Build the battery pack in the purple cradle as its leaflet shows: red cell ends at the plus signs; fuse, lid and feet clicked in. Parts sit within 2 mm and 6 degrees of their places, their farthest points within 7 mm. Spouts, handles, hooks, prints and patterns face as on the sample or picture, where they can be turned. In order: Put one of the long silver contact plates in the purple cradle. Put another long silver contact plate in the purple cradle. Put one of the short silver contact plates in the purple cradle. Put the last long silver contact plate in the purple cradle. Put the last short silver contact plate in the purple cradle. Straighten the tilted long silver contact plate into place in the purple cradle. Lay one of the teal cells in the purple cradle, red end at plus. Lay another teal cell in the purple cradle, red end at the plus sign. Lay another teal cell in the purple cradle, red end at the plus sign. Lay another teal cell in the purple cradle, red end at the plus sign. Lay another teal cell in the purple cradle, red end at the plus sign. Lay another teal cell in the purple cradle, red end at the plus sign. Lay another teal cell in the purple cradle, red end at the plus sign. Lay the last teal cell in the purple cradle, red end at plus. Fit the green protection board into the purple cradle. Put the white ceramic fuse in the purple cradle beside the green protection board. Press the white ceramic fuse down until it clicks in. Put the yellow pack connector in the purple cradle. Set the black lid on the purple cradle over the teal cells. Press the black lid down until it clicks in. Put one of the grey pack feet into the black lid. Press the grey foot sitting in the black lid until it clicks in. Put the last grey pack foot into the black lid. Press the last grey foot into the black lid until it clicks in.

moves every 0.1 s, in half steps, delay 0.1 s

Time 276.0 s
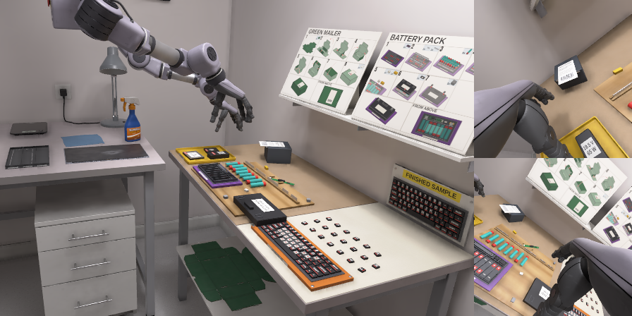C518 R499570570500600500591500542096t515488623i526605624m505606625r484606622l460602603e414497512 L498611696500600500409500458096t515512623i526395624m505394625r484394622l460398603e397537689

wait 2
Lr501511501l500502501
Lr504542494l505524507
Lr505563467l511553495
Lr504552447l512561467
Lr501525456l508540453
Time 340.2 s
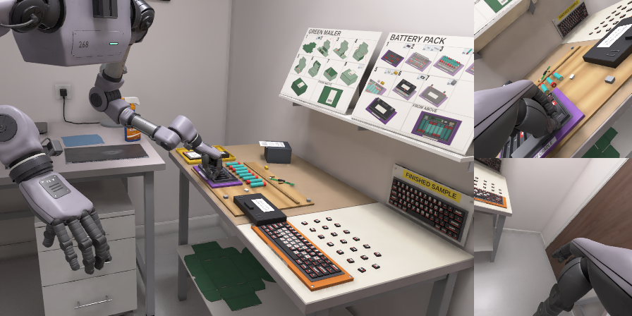C518 R438591397500600500593500462096t515488623i526605624m505606625r484606622l460602603e337518418 L485634604508600503403509475000t515460624i521445625m505448625r488457556l472460550e382568618

Lt500495498i500503499m500502499
Lt500501500i500499500m500499500
hold
Li500499500m500499500
Lt500501500i500499500m500499500
Lt500503500i500497500m500497500
Lt500508500i501493500m500492500r500501503l500501503
Lt500512499i501490500m500489500r500502506l500501504
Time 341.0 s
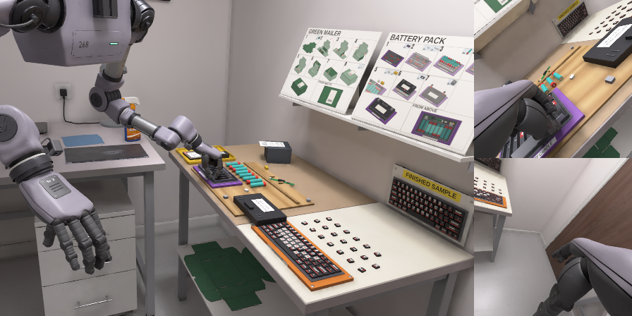C518 R438591397500600500593500462096t515488623i526605624m505606625r484606622l460602603e337518418 L485635604508600503403509475003t515462624i521443625m505446625r488457556l472460550e382568618

Lt500512499r500503507l500501504
L500498500t500505500i500496500r500501506l500501505
Lr500500504l500501504
Lt500498501i500501500r500500503l500501504
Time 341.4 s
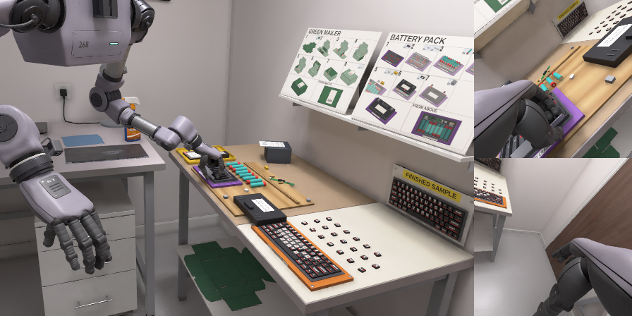C518 R438591397500600500593500462096t515488623i526605624m505606625r484606622l460602603e337518418 L485635604509600503403509475023t515473624i522434625m505436625r489460564l473461556e382568618

hold
L500498500
L500486500
L500474503
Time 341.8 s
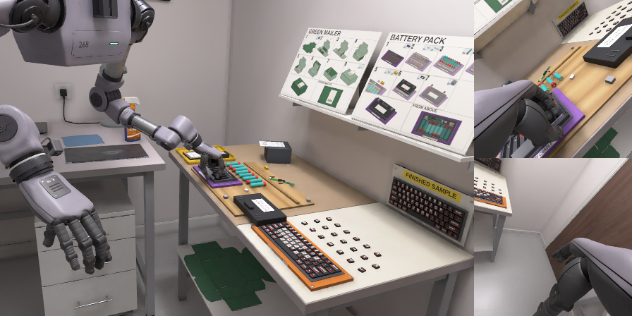C518 R438591397500600500593500462096t515488623i526605624m505606625r484606622l460602603e337518418 L485633604508600503403509475021t515471625i522435625m505435625r489460566l473462559e381568619

L494472518501494502500
L487478534500488503500
L481488549498484501500
L478496558498482501500
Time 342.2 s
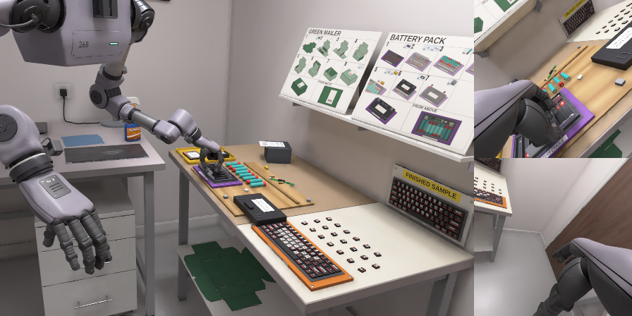C518 R438591397500600500593500462096t515488623i526605624m505606625r484606622l460602603e337518418 L483629611507600503405508468021t515471625i522435625m505435625r489460566l473462559e380565626

L479500554498482501500
L485502544500484500500
L492502525
hold
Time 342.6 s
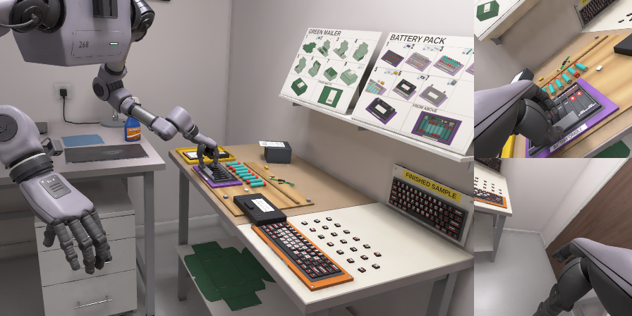C518 R438591397500600500593500462096t515488623i526605624m505606625r484606622l460602603e337518418 L479629620507600503409507459021t515471625i522435625m505435625r489460566l473462559e380560635

L500500500500500500500
hold
L500502500t500497500m500502500
L503508500t500498500i500501501m500501500
L506516498t500493498i500502500m500503499
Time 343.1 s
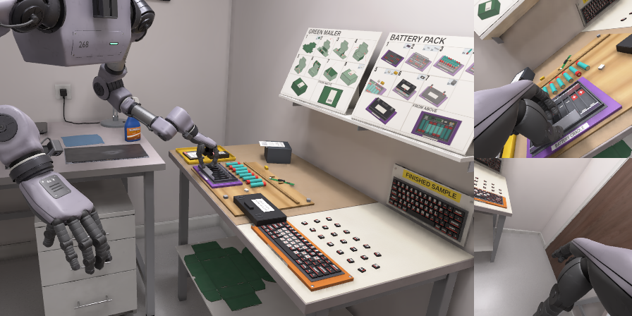C518 R438591397500600500593500462096t515488623i526605624m505606625r484606622l460602603e337518418 L480630620507600503409507459019t515470625i522435625m505437625r489460566l473462559e380560634

L503516497t500498500i500501500m500501500
L497512497i500503500m500502500
L493506498t500495499i500504499m500503499r500500499
L493502498t500501500i500501500m500501500r500499500
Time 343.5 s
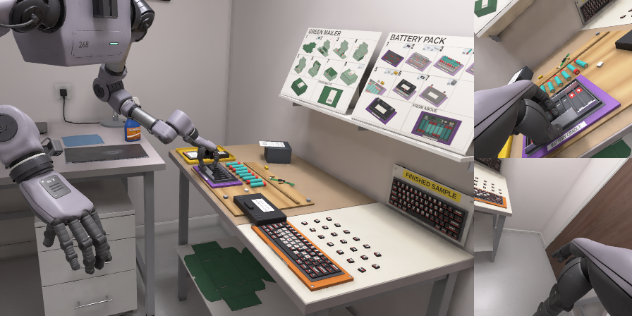C518 R438591397500600500593500462096t515488623i526605624m505606625r484606622l460602603e337518418 L479632619507600503409507459013t515467624i522438625m505439625r489460566l473462559e380561633

L492500496t500501500i500501500
L492500496i500499501r500500501
L492502496
L492502496
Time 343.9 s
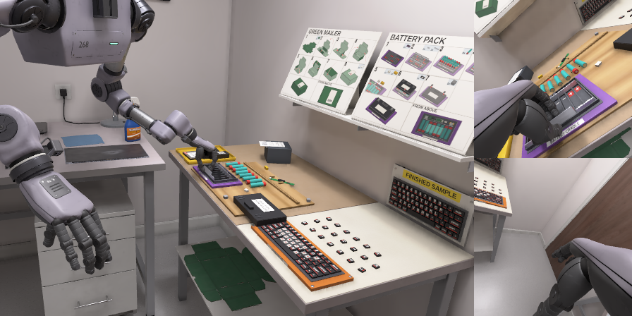C518 R438591397500600500593500462096t515488623i526605624m505606625r484606622l460602603e337518418 L478632619507600503409507459014t515467624i522438626m505438625r489460566l473462559e378561632

Li500501499
hold
hold
Lm500502500
Li500502500
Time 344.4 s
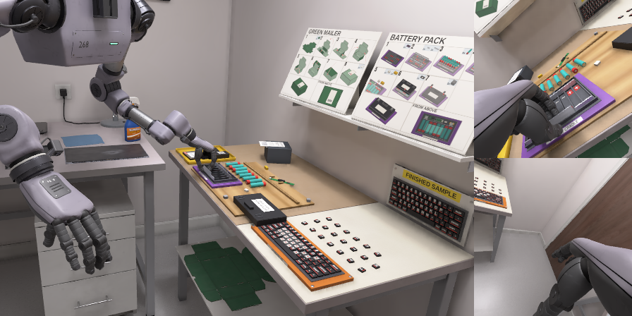C518 R438591397500600500593500462096t515488623i526605624m505606625r484606622l460602603e337518418 L477633618507600503409507459015t515467624i522438625m505438626r489460566l473462559e378561631

hold
L496498498i500501500
hold
L496500498i500499500m500499500
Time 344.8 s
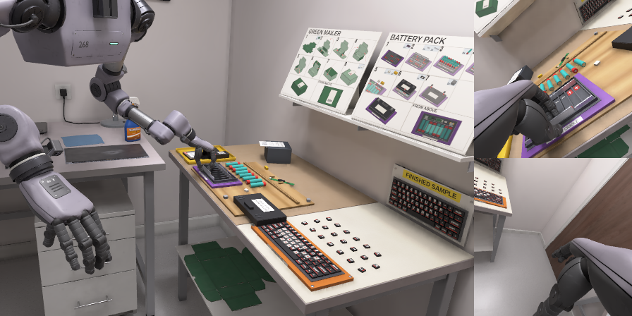C518 R438591397500600500593500462096t515488623i526605624m505606625r484606622l460602603e337518418 L477632618507600503409507459013t515467624i522439625m505439626r489460566l473462559e377561631

hold
hold
hold
L503498500
L504496502
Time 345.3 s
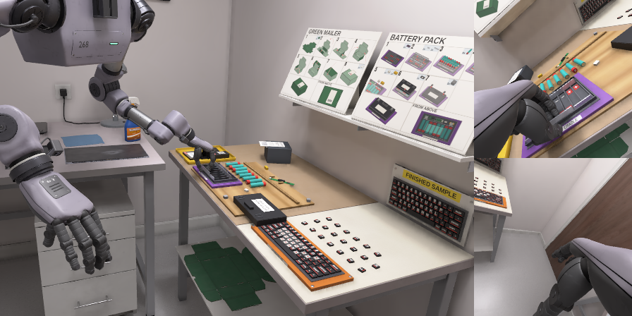C518 R438591397500600500593500462096t515488623i526605624m505606625r484606622l460602603e337518418 L477632618507600503409507459014t515468624i522438625m505438626r489460566l473462559e377561631

L504490502
L501484502
hold
hold
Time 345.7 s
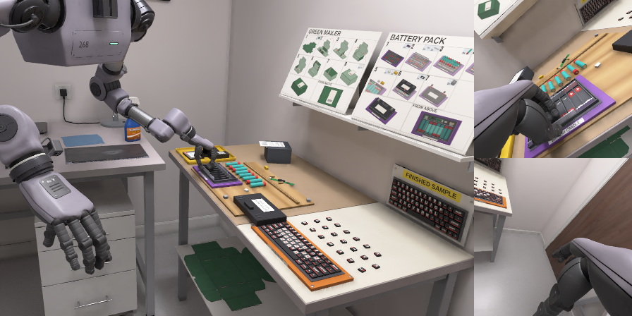C518 R438591397500600500593500462096t515488623i526605624m505606625r484606622l460602603e337518418 L477630618507600503409507459014t515468624i522438625m505438626r489460566l473462559e377560632

L499500498
hold
L500500500
L508508504
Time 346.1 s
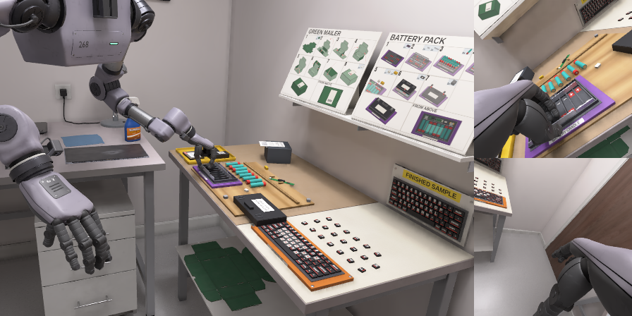C518 R438591397500600500593500462096t515488623i526605624m505606625r484606622l460602603e337518418 L477630618507600503409507459014t515468624i522438625m505438626r489460566l473462559e377560632

L514514507
L515512506
L509508505
L507504505
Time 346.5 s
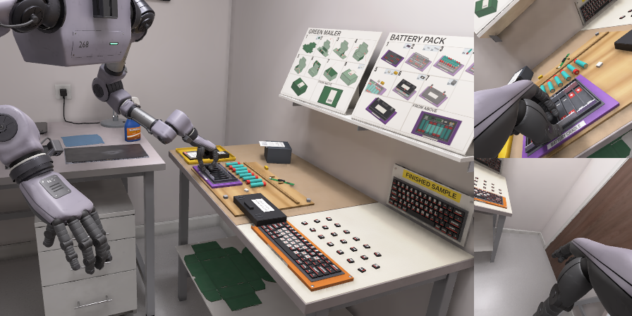C518 R438591397500600500593500462096t515488623i526605624m505606625r484606622l460602603e337518418 L480632619507600503409507459014t515468624i522438625m505438626r489460566l473462559e380561633

L505502503
hold
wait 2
Lt500498500
L497498497498500501500
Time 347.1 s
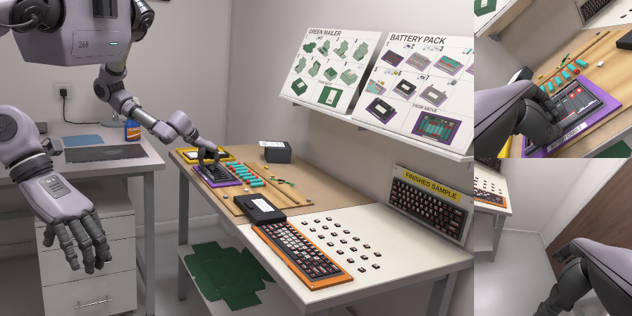C518 R438591397500600500593500462096t515488623i526605624m505606625r484606622l460602603e337518418 L480633620507600503409507459015t515469625i522438625m505438626r489460566l473462559e381561633

L495488497
L491480495
L485482492
L480490491t500501500
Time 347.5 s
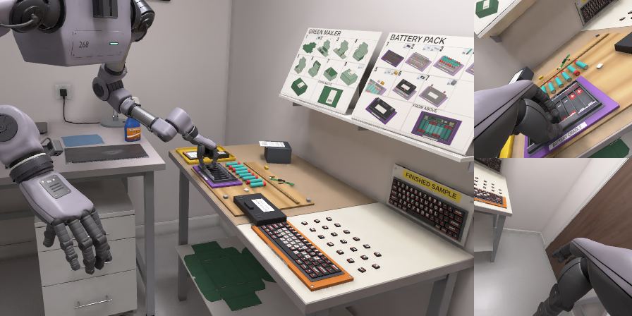C518 R438591397500600500593500462096t515488623i526605624m505606625r484606622l460602603e337518418 L478629619506600503409507459013t515467625i522438625m505438626r489460566l473462559e379560633

L481498493
L488500495
hold
hold
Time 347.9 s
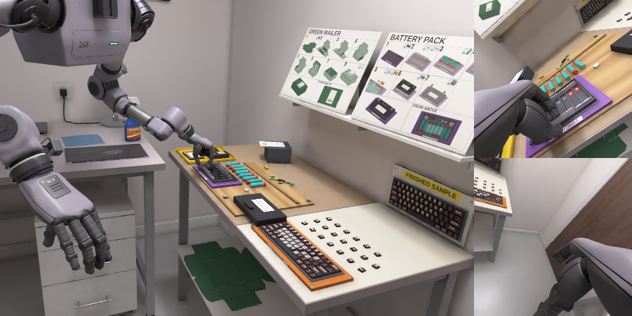C518 R438591397500600500593500462096t515488623i526605624m505606625r484606622l460602603e337518418 L475629617506600503409507459014t515468625i522438625m505438626r489460566l473462559e376559631

L500502500
hold
hold
L500504500
